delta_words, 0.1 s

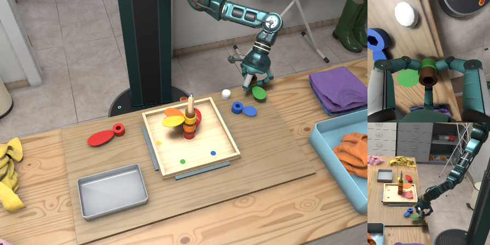R 277 919 912, 0 100 0, 53 0 85, 32, tips 0 -25 136, 20 12 136, -21 12 136. Camera 966, 2 78 62, 100 -3 0

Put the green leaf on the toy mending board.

R right 0 close 15t500503499i497495498m503496498
